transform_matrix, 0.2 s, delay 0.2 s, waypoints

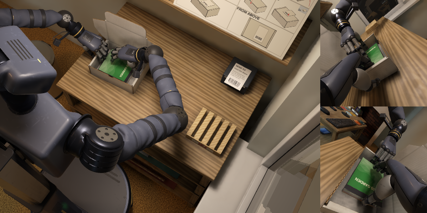R 515 33 846, -1 19 -98, -7 98 19, 93, tips 15 -9 124, 21 99 126, 4 99 126, -12 100 122, -27 97 106. L 494 157 827, 1 -21 -98, -8 97 -21, 24, tips 15 -28 124, 20 -66 125, 4 -66 126, -12 -66 121, -28 -69 109. Base. Camera -125 -498 2228, 37 19 -91, 52 -85 3
right matrix: -0.997 -0.072 -0.014 0.515 -0.074 0.979 0.192 0.033 0.000 0.193 -0.981 0.846; gripper: 0.093; thumb: 0.015 -0.009 0.124; index: 0.021 0.099 0.126; middle: 0.004 0.099 0.126; ring: -0.012 0.100 0.122; little: -0.027 0.097 0.106
left matrix: -0.997 -0.078 0.014 0.494 -0.079 0.975 -0.210 0.157 0.002 -0.210 -0.978 0.827; gripper: 0.024; thumb: 0.015 -0.028 0.124; index: 0.020 -0.066 0.125; middle: 0.004 -0.066 0.126; ring: -0.012 -0.066 0.121; little: -0.028 -0.069 0.109
base: 0.000 0.000 0.000

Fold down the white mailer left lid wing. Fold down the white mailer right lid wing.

right matrix: -0.997 -0.071 -0.008 0.516 -0.072 0.993 0.094 0.020 0.001 0.094 -0.996 0.847; gripper: 0.090; thumb: 0.015 -0.006 0.124; little: -0.028 0.099 0.105
left gripper: 0.025; thumb: 0.015 -0.027 0.124; index: 0.021 -0.066 0.125; little: -0.028 -0.068 0.109
